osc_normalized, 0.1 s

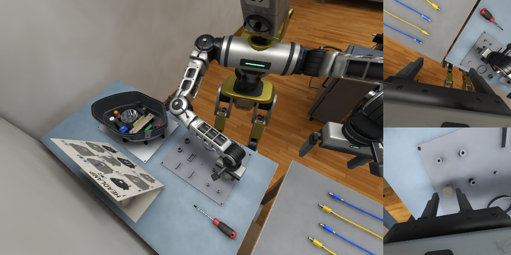R 469 2 57, 0 0 -100, -34 -94 0, 42. L 459 240 366, 0 0 -100, 0 -100 0, 110. Base. Camera 763 -15 836, -52 -23 -82, -32 94 -7

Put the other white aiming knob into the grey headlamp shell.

[-0.007, 0.001, -0.051, 0.000, 0.000, 0.000, 0.24, 0.000, 0.000, 0.000, 0.000, 0.000, 0.000, -1.00, 0.000, 0.000, 0.000]
